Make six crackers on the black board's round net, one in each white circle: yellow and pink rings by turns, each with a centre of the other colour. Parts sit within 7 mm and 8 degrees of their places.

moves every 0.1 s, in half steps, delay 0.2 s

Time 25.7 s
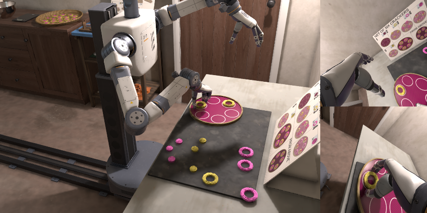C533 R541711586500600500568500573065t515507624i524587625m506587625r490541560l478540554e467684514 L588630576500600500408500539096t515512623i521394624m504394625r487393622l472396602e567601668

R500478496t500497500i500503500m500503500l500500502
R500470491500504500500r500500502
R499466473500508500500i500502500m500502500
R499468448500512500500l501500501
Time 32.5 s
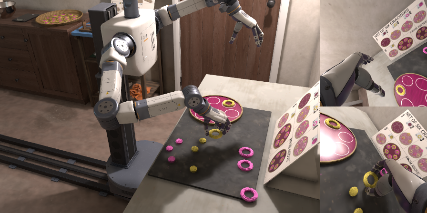C533 R551700521500600500599500515052t515512625i524580626m506580625r490542556l478542551e446664500 L588630576500600500408500539096t515512623i521394624m504394625r487393622l472396602e566601668

R528512620
R525514612500502500500
R522516598
R519514576500502500500
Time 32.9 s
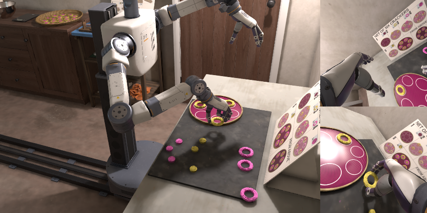C533 R556703542500600500599500514052t515512625i524580626m506580625r490542556l478542551e458673505 L588630576500600500408500539096t515512623i521394624m504394625r487393622l472396602e566601668

R514514554
R509512536
R504510520
hold
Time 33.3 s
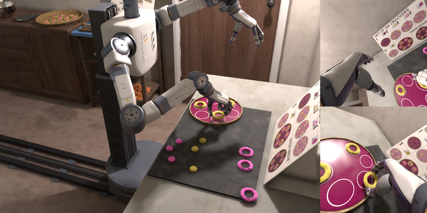C533 R559705554500600500599500513052t515512625i524580626m506580625r490542556l478542551e466678510 L588630576500600500408500539096t515512623i521394624m504394625r487393622l472396602e566601668

R499502503
hold
R500500500500502500500
hold
R500500500
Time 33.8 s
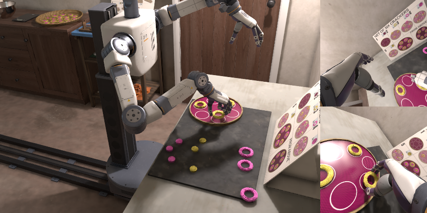C533 R559706555500600500599500513052t515512625i524580626m506580625r490542556l478542551e466678510 L588630576500600500408500539096t515512623i521394624m504394625r487393622l472396602e567601668

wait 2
R500510500
R500520500
R500526500
R502520499
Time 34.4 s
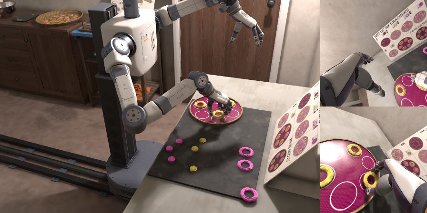C533 R559707555500600500599500512052t515512625i524580626m506580625r490542556l478542551e466679510 L588630576500600500408500539096t515512623i521394624m504394625r487393622l472396602e567601668

R500514500
R500508500t500509499i500496499m500495499r500501500
Rt500503500i500499500m500498500r500501500
Rt500499500i500501500m500501500r500499500
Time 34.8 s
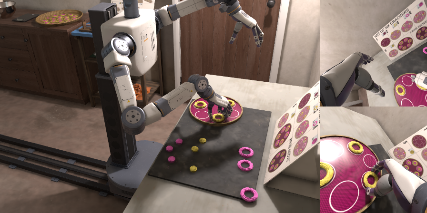C533 R559711555500600500599500512052t515512625i524580626m506580625r490542556l478542551e465680511 L588630576500600500408500539096t515512623i521394624m504394625r487393622l472396602e567601668

Rt500497500i500503500m500503500r500499500
Rt500495500i500505500m500505500
Rt500495500i500506500m500506500r500499504l501498503
Rt500498500l501497505
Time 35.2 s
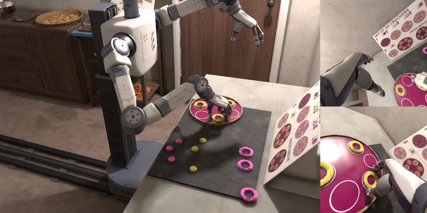C533 R559711555500600500599500512059t515509625i524583626m506583626r490542556l478542551e465680511 L588630576500600500408500539096t515512623i521394624m504394625r487393622l472396602e567601668

Rr500499507l500499503
R500496500l501498503
R500488500r500500504l501499503
R501478497t500497500i500503500m500503500r500500502
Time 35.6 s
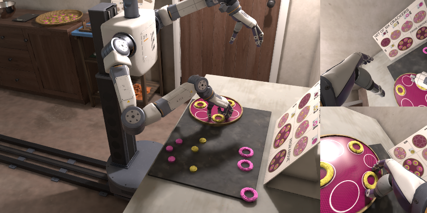C533 R559711555500600500599500512065t515506625i524587626m506587626r490540562l478540555e465680511 L588630576500600500408500539096t515512623i521394624m504394625r487393622l472396602e567601668

R502470495r500500502l500500502
R505464481500502500500
R513460458l500500501
R521466431500504500500l500500501
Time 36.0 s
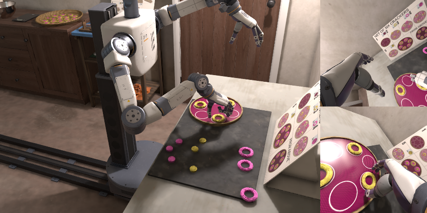C533 R559706554500600500599500512070t515504625i524589626m506590626r490540566l479539558e466678510 L588630576500600500408500539096t515512623i521394624m504394625r487393622l472396602e567601668

R528476411
R530488401500504500500
R531494396
R531502396500504500500
